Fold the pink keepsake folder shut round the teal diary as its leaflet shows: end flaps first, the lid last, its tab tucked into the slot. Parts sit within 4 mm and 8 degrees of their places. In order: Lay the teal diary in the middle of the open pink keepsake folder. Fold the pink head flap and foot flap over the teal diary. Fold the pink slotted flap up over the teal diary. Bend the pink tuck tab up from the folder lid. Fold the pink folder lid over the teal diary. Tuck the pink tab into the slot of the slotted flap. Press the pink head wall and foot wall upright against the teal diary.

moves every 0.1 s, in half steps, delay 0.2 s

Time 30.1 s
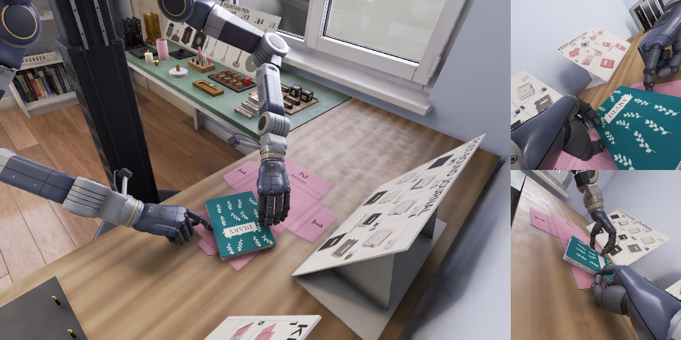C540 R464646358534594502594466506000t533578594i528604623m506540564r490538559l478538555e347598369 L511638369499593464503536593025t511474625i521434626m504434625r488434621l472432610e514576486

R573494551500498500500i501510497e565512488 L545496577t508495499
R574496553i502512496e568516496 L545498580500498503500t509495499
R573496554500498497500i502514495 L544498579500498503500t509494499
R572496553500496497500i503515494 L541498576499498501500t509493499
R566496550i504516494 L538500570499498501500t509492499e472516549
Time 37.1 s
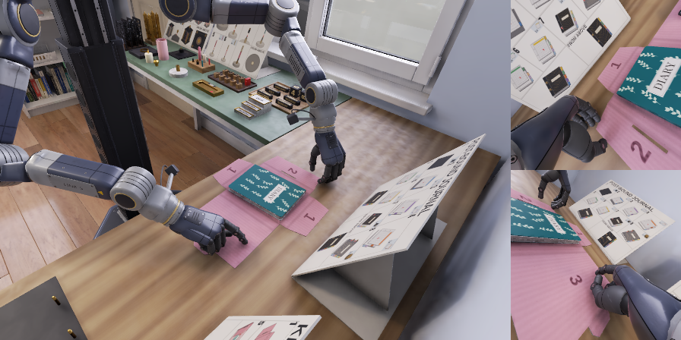C540 R482647354524597496596476485000t533578594i529611621m506540564r490538559l478538555e368602367 L552640416491598517452480586031t516476624i521429626m504430625r488430621l472428610e521551496

R496440544499500496500i500501500e495506511 L484454448506506503500
R490440560498500493500i500501500e491516527 L475454440509508503500
R484440571498500493500 L469452437510508504500
R486444567500500494500 L469454443507506504500
R491466541 L478472465503504503500
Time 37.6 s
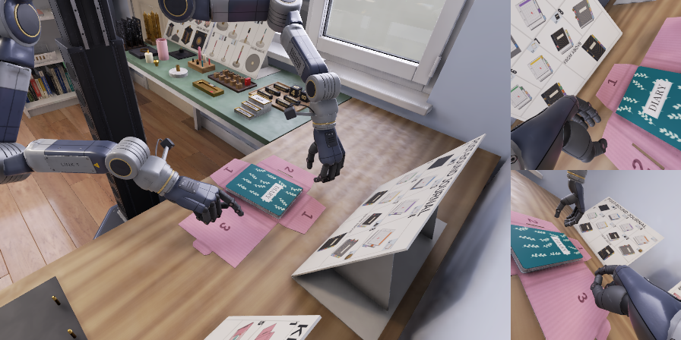C540 R480635364528596495595472485000t533578594i529610622m506540564r490538559l478538555e364606374 L548632408489597523457475587031t515476624i522430626m504430625r488430621l472428610e521546489

R496488516
R499498501500500500500
hold
R501502496 L501500504e500496497
R511516469500496503500 L510510521497494497500
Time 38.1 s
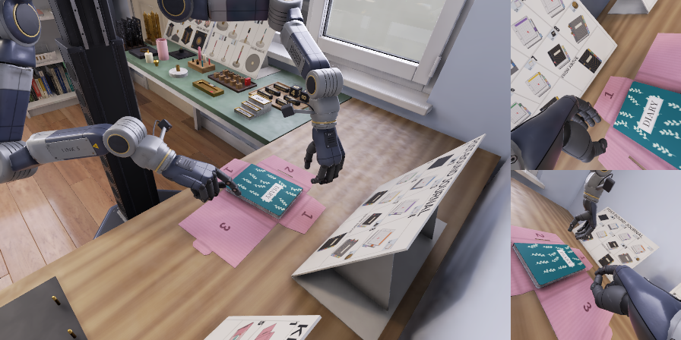C540 R478627373530595495594469485000t533578594i529610622m506540564r490538559l478538555e363608379 L543626400488596526460471587031t515476624i522430626m504430625r488430621l472428610e521544481

R523528439501494504500 L520522536496488496500
R528532425501494504500 L526530545494486497500
R528534422500494503500 L526530545493486496500
R528534422499494504500e533452443 L523530545493486496500e499510535
R527532423499494504500 L518528539494488497500
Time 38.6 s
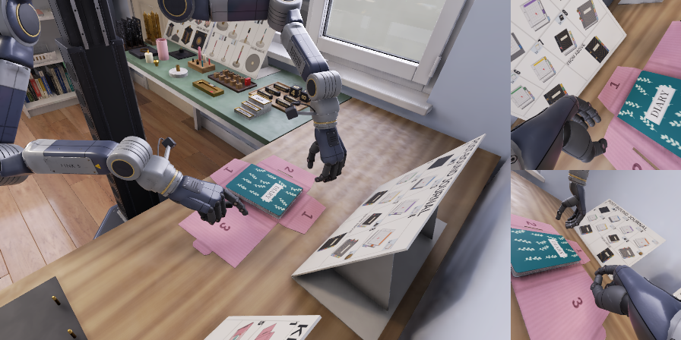C540 R484634360527596497595473489000t533578594i529610622m506540564r490538559l478538555e367603369 L548631407488597522453475584031t515476624i522430626m504430625r488430621l472428610e521545487

R523534433500496503500 L512528525497492497500
R516538449501498501500 L503528511
R505536474500498500500 L496522504
R494528497 L492512506
R485514510 L485504510
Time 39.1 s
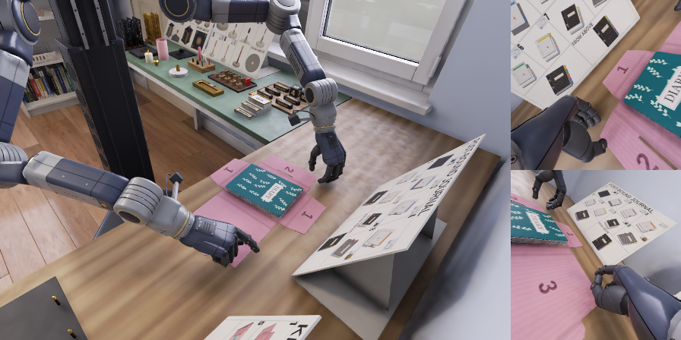C540 R490643344524597499597476492000t533578594i529610622m506540564r490538559l478538555e376593359 L552639414488598518446479581031t515476624i522430626m504430625r488430621l472428610e521549494

R479504516 L479504516500502500500i499499500
R475500520500504500500 L483504512500506500500
R471500525500510500500e471516516 L490504504501508501500
R469500526500512500500e469520523 L493504499501510501500
R471500525500510500500e472526532 L491504497501512501500
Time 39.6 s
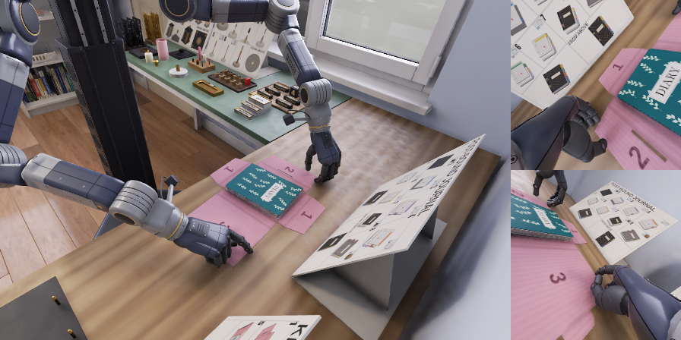C540 R485647346525597498596475491000t533578594i529610621m506540564r490538559l478538555e372596361 L550640416489598517448480583031t515476624i520430625m504430625r488430621l472428610e521549496

R469500523501510501500e477530536 L490502499501512501500i501500500
R471496525501510501500e478528537 L490500496501512501500
R481480529499506499500e485518527 L493488485
R492464537i501499500e490512519 L492476470504504501500
R488462555500498497500 L482470455507504501500
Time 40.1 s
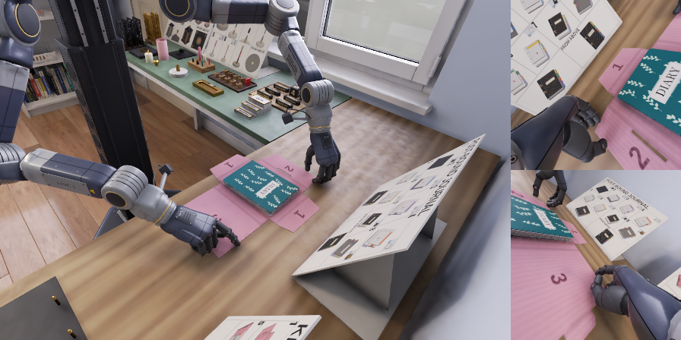C540 R479646352524597496595476481000t533578594i528611621m506540564r490538559l478538555e364603371 L549640415491598518456479587030t515476624i521431625m504430625r488430621l472428610e520551496

R479464574500498494500 L468474447510504504500e503484439
R474466581498498493500 L461476445510504504500e500482436
R474466584500498494500i499500500 L461478445510504504500e496486438
R474468584499498496500 L461480445510504504500e493492435
R474466584499496496500 L461478443509504506500e490494432
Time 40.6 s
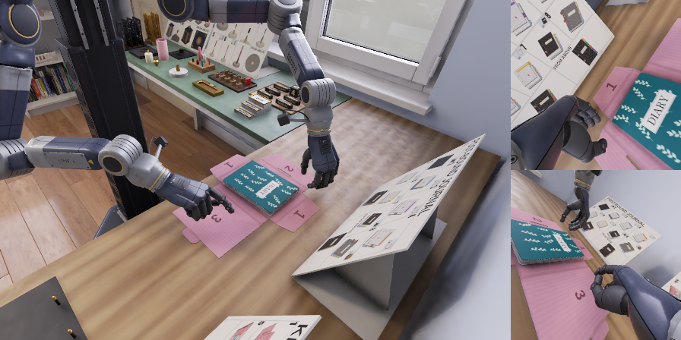C540 R474637368528596495594471482000t533578594i529609621m506540564r490538559l478538555e359610383 L543634404489596525460472587031t515476624i521430625m504430625r488430621l472428610e521547484

R474466584500496494500 L462478444509504503500e486492434
R474470578500498494500 L464480448509504503500
R482484550 L475486468
L490494490501502501500
R499500504
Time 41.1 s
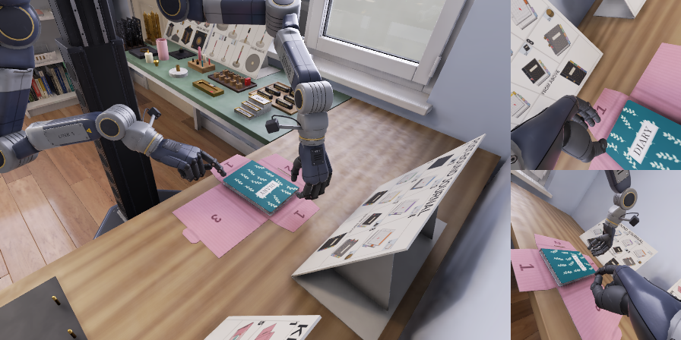C540 R468627391534594494592465484000t533578594i528609621m506540564r490538559l478538555e352613395 L532628388486593534464463586031t515476624i521430625m504430625r488430621l472428610e519545467

hold
hold
hold
Rt500498502
Rt499485515i498499501m500498511r500498504l500499501
Rt493453531i495498502m499511540r500496524l502496514
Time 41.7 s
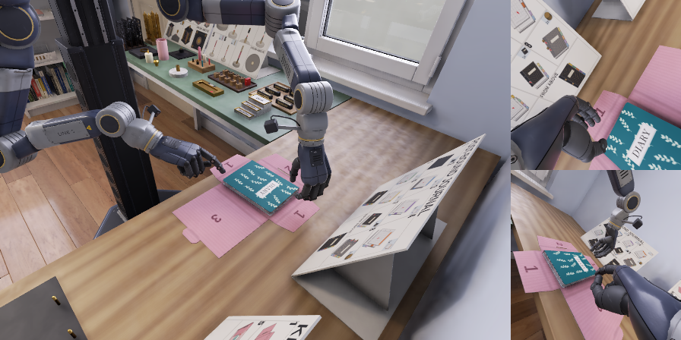C540 R468627392534594495593466484000t533578595i528609621m506540564r490538559l478538555e352613395 L532628388486593535465462586031t515476624i521430625m504430625r488430621l472428610e518545465

Rt486427527i494497502m499542556r498526557l500506539
Rt485430512i495497502m498564545r497563556l495540551
Rt488454498m499554519r498564533l493571529
Rt494479496m500528502l495556506
Rm500510499r500517498l497525495
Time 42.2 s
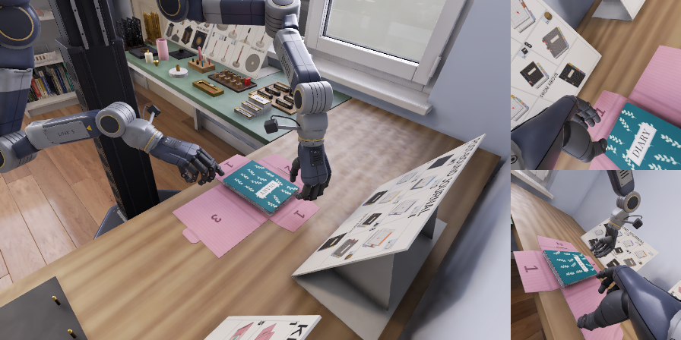C540 R468627392534594495593466484082t519501626i522607624m504589626r488577623l477560606e352613395 L532628388486593535465462586031t515476624i521430625m504430625r488430621l472428610e518545465

Rr500510498l500508496
R514496517501500496500t500511501i500492501m500491500r500495499l500495503 L494502500
R543492545507502490500t500514501i500488501m500488500r500490499l500490505 L489506497501498501500
R562490565511506486500t500514501i500486501m500489500r500489500l500489504 L484510496503496500500
R568490571510506484500t500512500i500488500m500488500r500489500l500489502 L483510497
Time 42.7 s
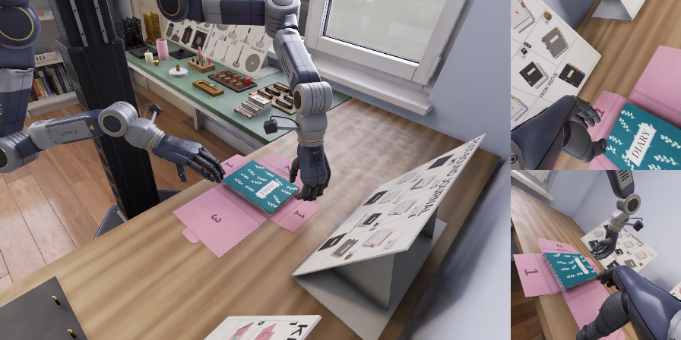C540 R470627395536593496592464484090t515495624i521600625m504600625r488600622l472597606e353613396 L531629387486593535465462586031t515476624i521430625m504430625r488430621l472428610e518545465

R566490570508506483500t500512500i500488500m500488500r500488500l500488501 L482510496501498501500
R566494570511506483500t500512500i500489500m500488500r500489500l500487500 L480510495501498501500
R559512568514504480500t500511500i500488500m500488500r500488500l500489500 L480510495503498500500
R549536564515502476500t500509500i500488500m500488500r500488500l500495500 L482510496503498500500
R531540552512500479500t500502499i500497499m500498499r500493500l501500500 L487508496
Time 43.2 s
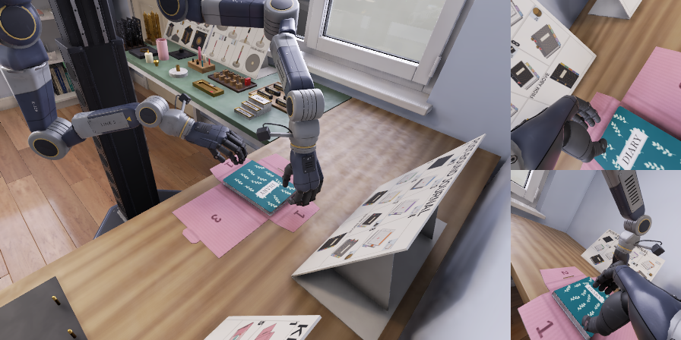C540 R490625414549587503585453474051t515515625i521580626m504581626r488581622l472577609e367618416 L527632386484592536463460584031t515476624i521430625m504430625r488430621l472428610e517546463

R510522527t501517496i500491498m500495498r500495500l500499500 L491504497500498500500
R500506506503500497500t500503500i500498500m500496500
Rm500496501
Rt500504500i500498500m500499500
Rt500498500i500500501m500499500
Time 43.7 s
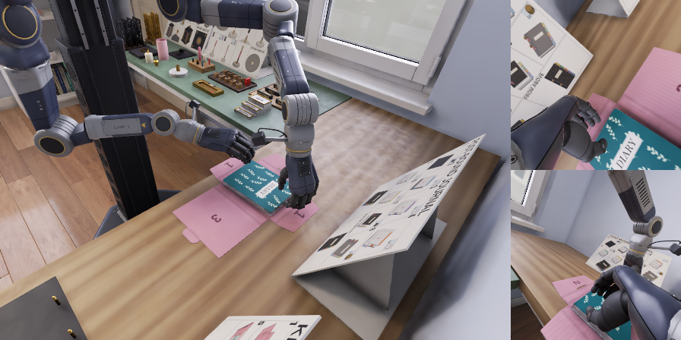C540 R496631422558581509579446470028t515527623i521569625m504571625r488570622l472573609e368618419 L525634385483591537462459583031t515476624i521430625m504430625r488430621l472428610e517547461

Ri500501500
hold
hold
hold
R500514497 L496508501
R506528494499500499500e503500497 L494520503
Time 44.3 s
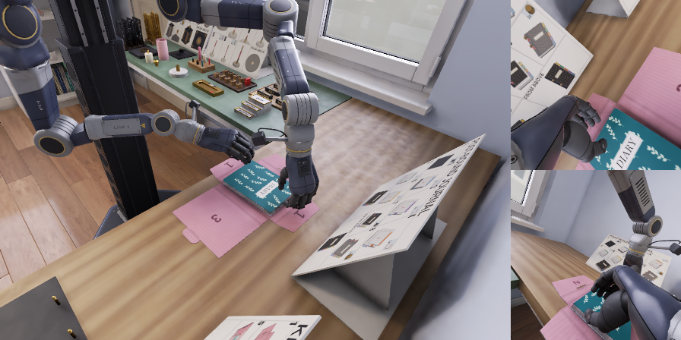C540 R496631422558581509579446470031t515524624i521570625m504570625r488570622l472573609e368618419 L525634385483591537462459583031t515476624i521430625m504430625r488430621l472428610e517547461

R506530494e504500499 L494524503
R504524493 L496518504
R506512497 L492508506
R506504494 L489502509500502500500e501496501
R506500497501504499500 L492498503500504500500e499492496
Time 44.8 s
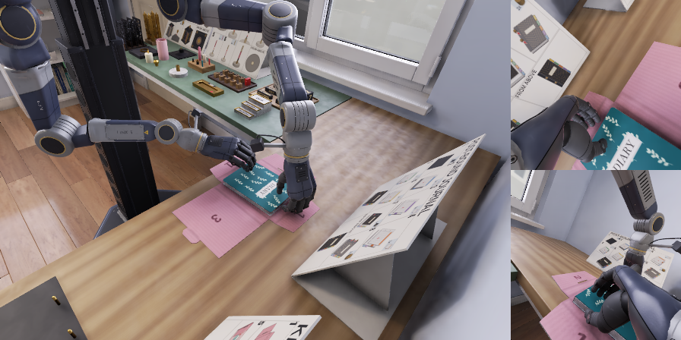C540 R498638421559580508579446471031t515524624i521570625m504570625r488570622l472573609e369618419 L524638386483591537462459583031t515476624i521430625m504430625r488430621l472428610e516550461

R504498499501506499500 L493498496500506500500e497500492
R506498500500508500500 L494498492500508500500
R504500499499508501500 L496500493500508500500
Rt499502500
L497498500
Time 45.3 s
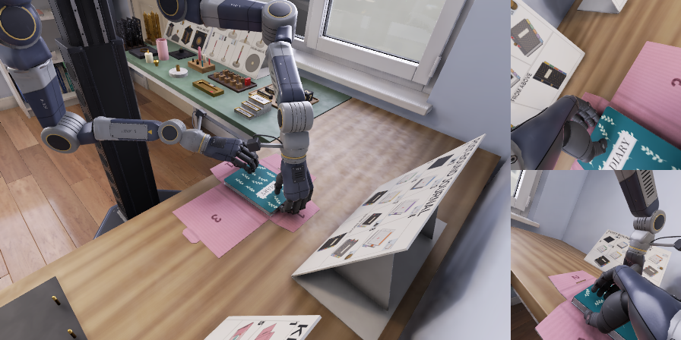C540 R500638420559580506577446467032t516522624i521570625m504570625r488570622l472573609e371617423 L523639386485591538466459585031t515476624i521430625m504430625r488430621l472428610e516549460

hold
Rt499502500 L497498500
hold
Rt499503500 L494498500
R500498500 L492498500
Rt499503500 L490498499
L491500497
Li500502500
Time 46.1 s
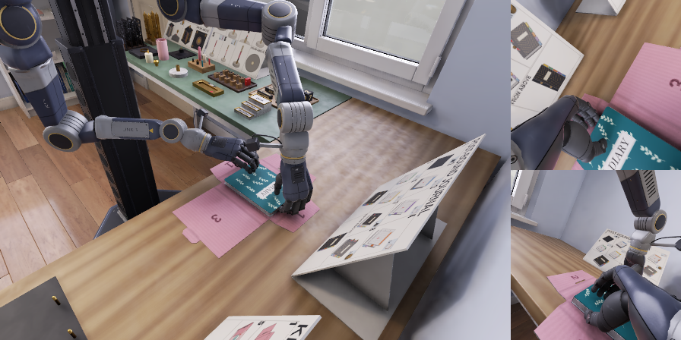C540 R500638420559581505577446466032t515523625i521570625m504570625r488570622l472573609e372617425 L522638385485591538467459585031t515476624i521429625m504430625r488430621l472428610e516549460

R496500501
R492498506 L501498496i500502500
R485490513 L510494490i500502500
R468466525t500501500 L528484483
R452440535t500499500 L548476477497500497500
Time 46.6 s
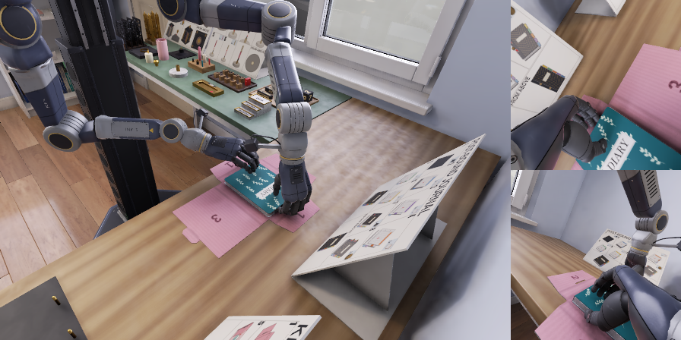C540 R500637420559580505577446466030t515524625i521570625m504570625r488570622l472573609e371617425 L522638384485591538467459585031t515476624i521430625m504430625r488430621l472428610e516549459

R444426538t501498500 L561482483491498494500i500499500
R441424535 L566492492486496495500
R440424533500500500500 L572498500484496493500e503512508
R444430529 L565500502486496495500
R464458518 L540500502490496496500
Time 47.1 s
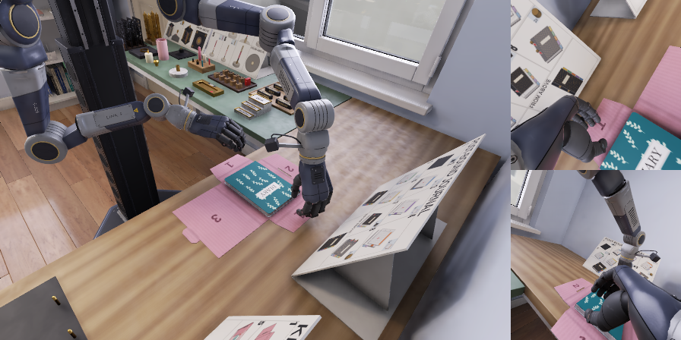C540 R490624427560580505577445466031t515524625i521570625m504570625r488570622l472573609e366618410 L533635380487593534466463586031t515476624i521431625m504430625r488430621l472428610e515552458

R486486509
hold
hold
R497500500
hold
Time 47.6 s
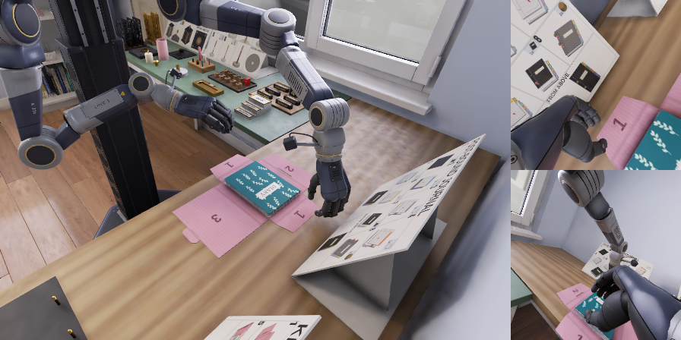C540 R481613432559580505577445466031t515524625i521570625m504570625r488570622l472573609e366617405 L544635379489596525462472588031t515476624i521430625m504430625r488430621l472428610e515554459

hold
R493504502501500501500
R487514504501498504500
R482524507502496507500
R478532509502496510500e503492453
R475538506502496510500e509486439
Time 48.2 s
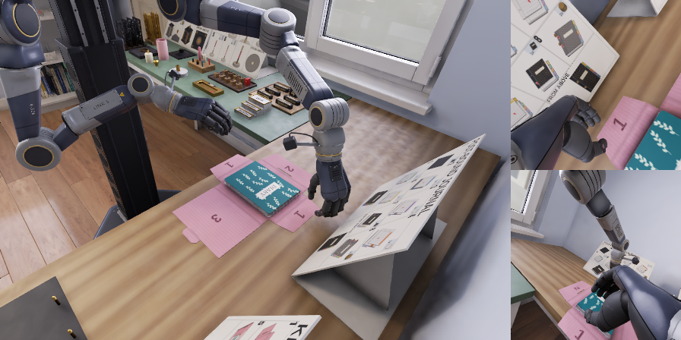C540 R479615433558582506578447466031t515524625i521570625m504570625r488570622l472573609e365616402 L544635379489596525462472588031t515476624i521430625m504430625r488430621l472428610e515554459

R472540503500496511500e516480429
R472540498499496513500e524474423
R473534493499496513500e537466419
R479528488497498511500e548458419
R486520483496500507500e561450423
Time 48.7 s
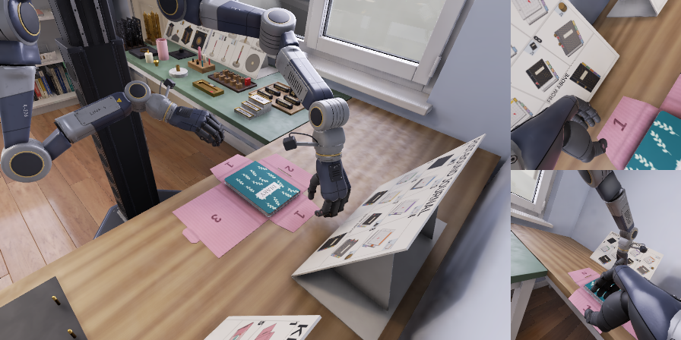C540 R472626433549587508584456469031t515524625i521570625m504570625r488570622l472573609e369612385 L544635379489596525462472588031t515476624i521430625m504430625r488430621l472428610e515554459

R495510482496502504500e572444431 L499498501
R505500486497504500500e584438442
R515488490496504496500e588434455
R523478494497504492500e589434469
R525470500500504489500e583436480
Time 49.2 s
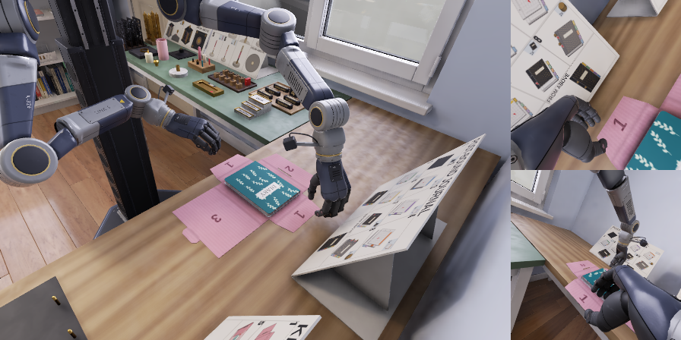C540 R471629429546589505585458469031t515524625i521570625m504570625r488570622l472573609e386598366 L544635379489596526462472588031t515476624i521430625m504430625r488430621l472428610e515554459

R527466504500502489500e576438490
R527464507501502487500e568444499
R526466511503502486500e557454505
R520472514503500489500e543464508
R513482513503500491500e527478507
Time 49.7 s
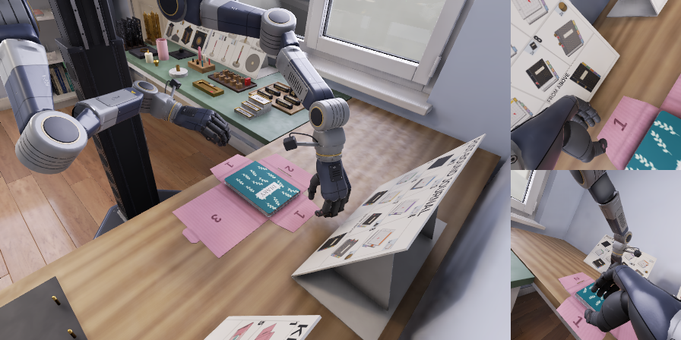C540 R479620429555583504579449467031t515524625i521570625m504570625r488570622l472573609e408581361 L544635379489596525462472588031t515476624i521430625m504430625r488430621l472428610e515554459

R504490507e513490504 L497498500
hold
hold
hold
R497542494 L494510500
R496582490e485526504 L492520500
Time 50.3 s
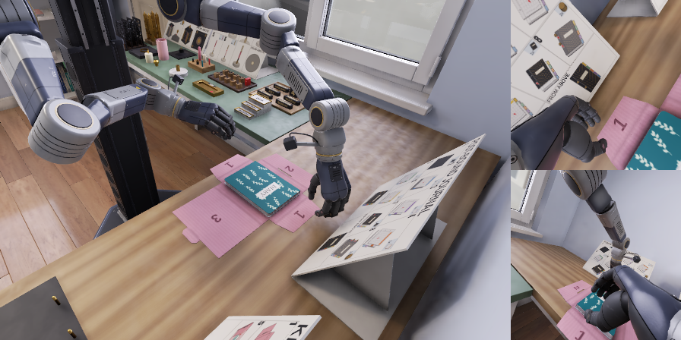C540 R482617431559580505577446466031t515524625i521570625m504570625r488570622l472573609e415576363 L544635379489596525462472588031t515476624i521430625m504430625r488430621l472428610e515554459

R494590489e486526509 L492520500
R496576490e490522510 L496514501
R497556494e494516509 L497510503
R500534497 L497506503
R499514499
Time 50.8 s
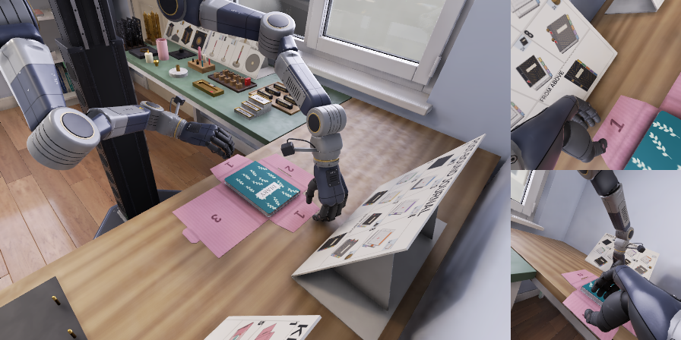C540 R482634429559580505577446466031t515524625i521570625m504570625r488570622l472573609e412582365 L544639379489596525462472588031t515476624i521430625m504430625r488430621l472428610e514556458

hold
hold
hold
R503498497 L494502506
R506500494 L490502510
R506500494 L489504511
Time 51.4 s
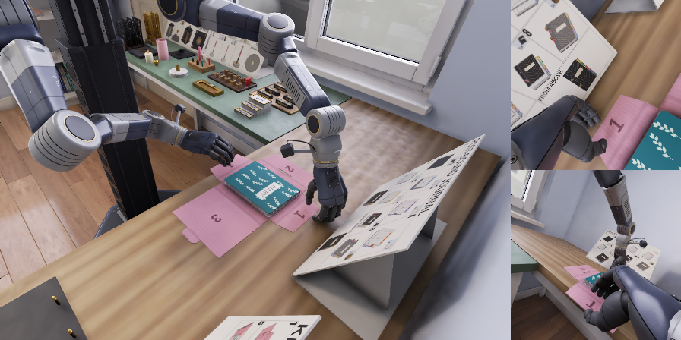C540 R482639428559580505577446466031t515524625i521570625m504570625r488570622l472573609e412583366 L544640379489596525462473588031t515476624i521431625m504430625r488430621l472428610e514556458

R506498494 L489504511
hold
Rt499502499 L493504504
R500498497 L493502504503502500500
R501496496t498503499 L493500504
